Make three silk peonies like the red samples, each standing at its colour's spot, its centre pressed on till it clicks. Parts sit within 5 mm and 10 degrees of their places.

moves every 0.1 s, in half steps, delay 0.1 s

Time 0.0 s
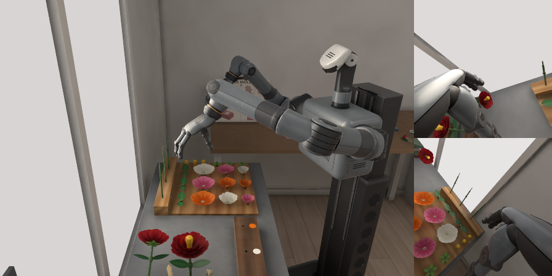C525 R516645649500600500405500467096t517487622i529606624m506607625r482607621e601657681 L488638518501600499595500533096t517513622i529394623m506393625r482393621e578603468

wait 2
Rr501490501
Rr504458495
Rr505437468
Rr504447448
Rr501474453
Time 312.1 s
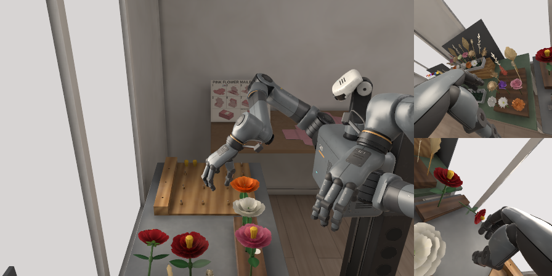C525 R508661504500600500404500472036t516521623i526573625m506573625r487540567e557605601 L568612399500600500580500560096t517513622i529394623m506393625r482393621e649626403

R477528602502530501500e525512559
R482530602501528498500e528512558
R482532602501528498500e529516556
R484532603500528500500e531518555
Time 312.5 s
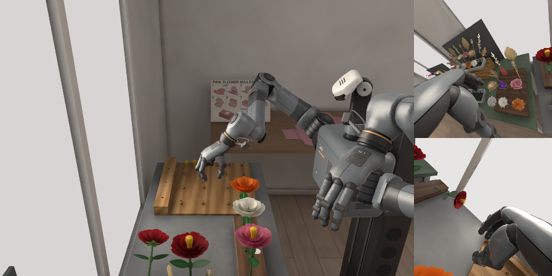C525 R503667526500600501400500493036t516521623i526573625m506573625r487540567e563608614 L568612399500600500580500560096t517513622i529394623m506393625r482393621e649626403

R484534603502528501500e531518551
R484532603502528501500e533518547
R484532603500530500500e533518542
R485532601500530500500e534518541
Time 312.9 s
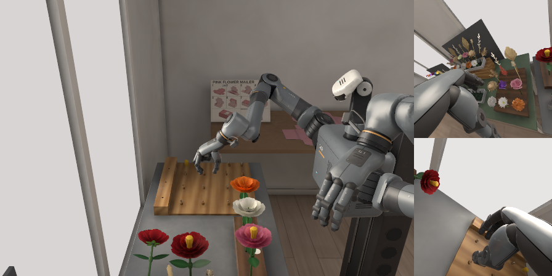C525 R499673545500600501401500512036t516521623i526573625m506573625r487540567e568611622 L568612399500600500580500560096t517513622i529394623m506393625r482393621e649626403

R484534603501528498500e534518536
R484532603501528498500e533518533
R484532603502528501500e530518530
R484532603502528501500e526516524
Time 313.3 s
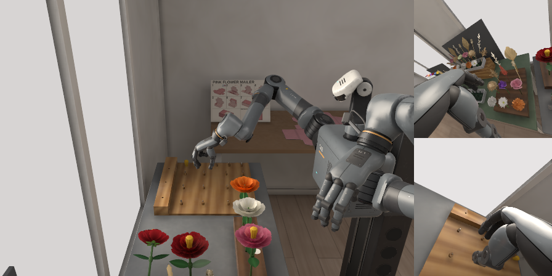C525 R496680568501600500406501533036t516521623i526573625m506573625r487540567e576615630 L568612399500600500580500560096t517513622i529394623m506393625r482393621e649626403

R484532603500528500500
R485532601500528500500
R485532601500530500500
R485534606502530501500
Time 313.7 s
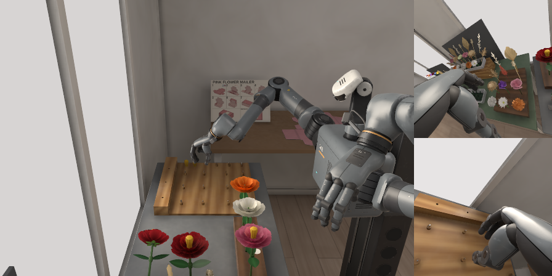C525 R492688592501600500416500554036t516521623i526573625m506573625r487540567e583620636 L568612399500600500580500560096t517513622i529394623m506393625r482393621e649626403

R484532603502528501500
R485532601500528500500e506506505
R484532603500528500500
R485530601502524501500
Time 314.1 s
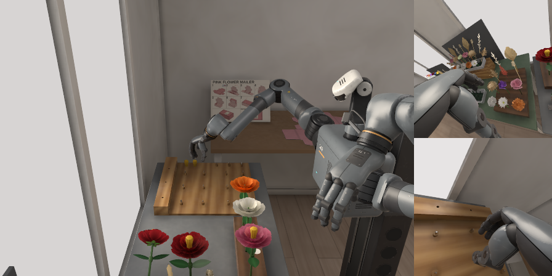C525 R488695615501600500430501571036t516521623i526573625m506573625r487540567e584622638 L568612399500600500580500560096t517513622i529394623m506393625r482393621e649626403

R485532601502520501500
R485530595500514500500
R488528585500510500500
R489522568502506501500
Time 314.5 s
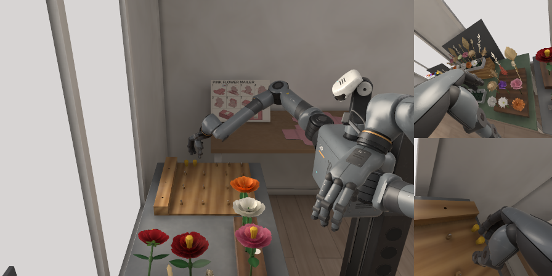C525 R485701634501600500439501579036t516521623i526573625m506573625r487540567e584624639 L568612399500600500580500560096t517513622i529394623m506393625r482393621e649626403

R491516551502504501500e495502497
R494510535
R497504521
R499502511
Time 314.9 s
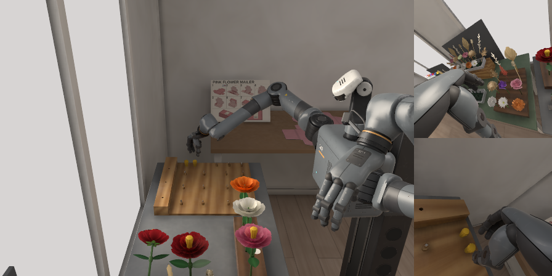C525 R483705646501600500442500581036t516521623i526573625m506573625r487540567e583626638 L568612399500600500580500560096t517513622i529394623m506393625r482393621e649626403

hold
hold
hold
R501510498
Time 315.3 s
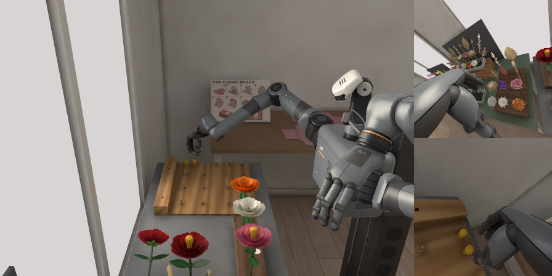C525 R483705647501600501442500581036t516521623i526573625m506573625r487540567e583626638 L568612399500600500580500560096t517513622i529394623m506393625r482393621e649626403

R501522498
R500532500
R498536499
R500538500
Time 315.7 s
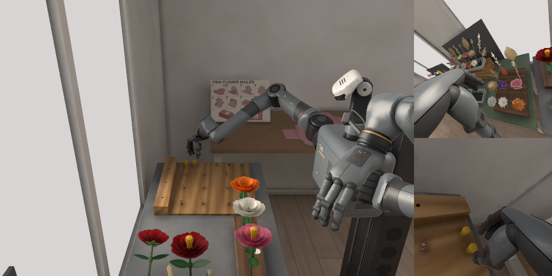C525 R483711647501600501442500581036t516521623i526573625m506573625r487540567e581628638 L568612399500600500580500560096t517513622i529394623m506393625r482393621e649626403

R500534500t500504500i500496500m500497500
R501528498t500506500i499494500m500494500
R501518498
R500508500t500505500i499494500m500494500
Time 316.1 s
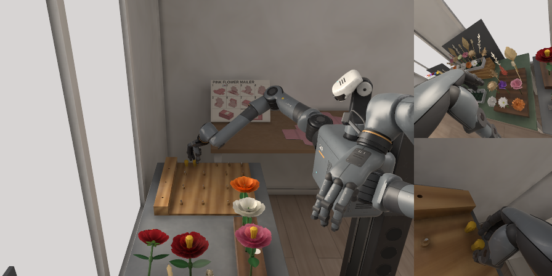C525 R483717646501600501442500581028t516524623i526569625m506569625r487540567e580630638 L568612399500600500580500560096t517513622i529394623m506393625r482393621e649626403

Rt500504500i499494500m500494500
Ri499494500m500494500
Rt500503500i499494500m500494500
Rt500504500i499494500m500494500
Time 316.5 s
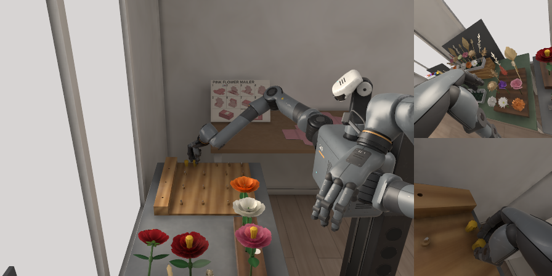C525 R483718646501600501442500581017t516528624i525562625m506562625r487540567e579630637 L568612399500600500580500560096t517513622i529394623m506393625r482393621e649626403

Rt500501499i500498499m500499499
Rt501506498i500497498m500498498r500500499
Rt501510497i500496498m500497497r500500497
Rt501512497m500496498
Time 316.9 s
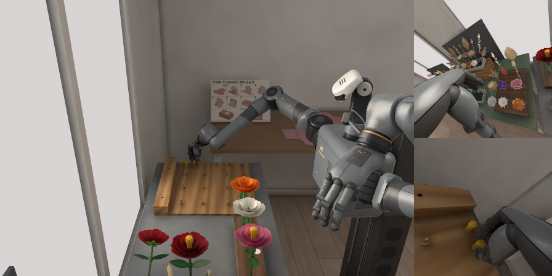C525 R483718646501600501442500581015t516528623i525560624m506561624r487540566e579630637 L568612399500600500580500560096t517513622i529394623m506393625r482393621e649626403

Rr500500497
R500498500t501510498i500495499r500500497
R500488500r500500497
R501476498r500500497
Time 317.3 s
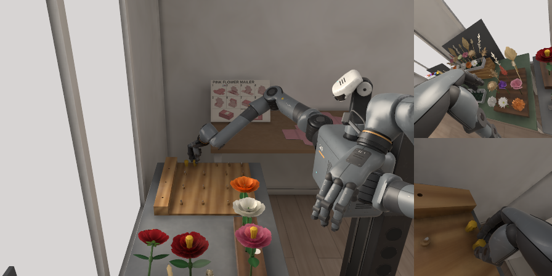C525 R483717646501600501442500581014t516530623i525560625m506561624r487540562e580630638 L568612399500600500580500560096t517513622i529394623m506393625r482393621e649626403

R503470488
R505468471500498500500r500500497
R506466445500492500500e509480500
R512464424500488500500
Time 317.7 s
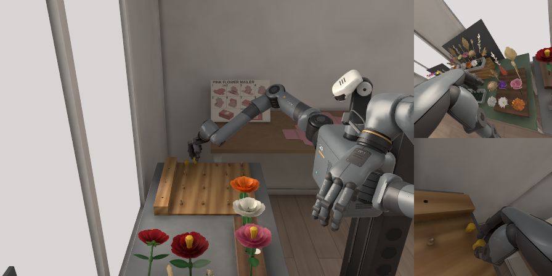C525 R484711642500600501441500581014t516530623i525560625m506561624r487540559e581628638 L568612399500600500580500560096t517513622i529394623m506393625r482393621e649626403

R515460409500482500500r500501498
R516458403500476500500
R514456402498470499500
R516458403498468499500r500502499
